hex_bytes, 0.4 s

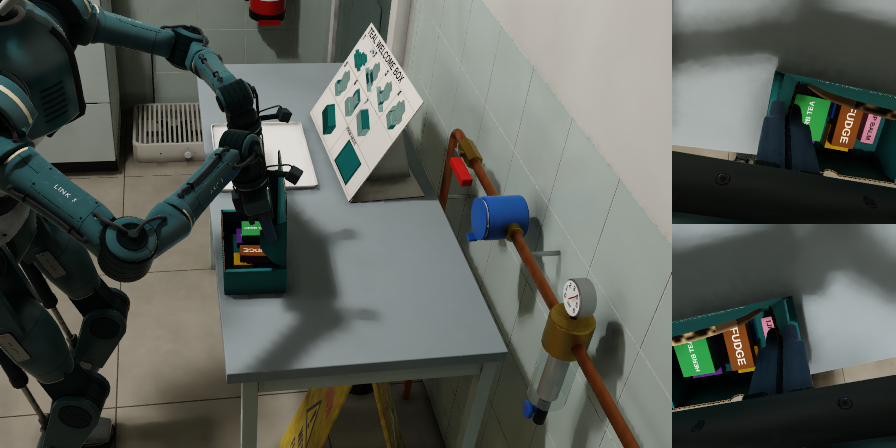R -53 1020 1299, 29 96 4, 15 0 -99, 2. L -79 1021 1482, 29 96 3, 12 0 -99, 2. Base. Camera 1948, 5 60 80, 100 -7 0

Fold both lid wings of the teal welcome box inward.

6E77DF85B7CDB1E928FFF6EB82D856844B166D2FF3800800800
